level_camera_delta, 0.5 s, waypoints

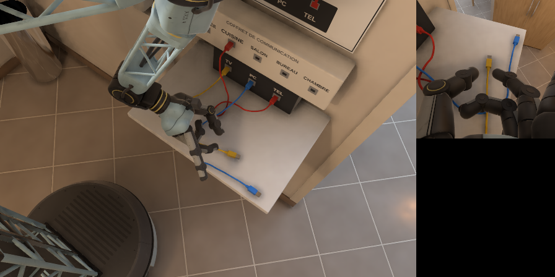R 33 832 393, 75 63 -22, -31 3 -95, 24, tips 0 -25 175, 30 125 156, 0 23 178, -30 -26 120. Camera 1780, 2 91 42, 100 -2 0

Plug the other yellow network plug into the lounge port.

R497510496500509500499t500500500i500501499m500500500r500500501
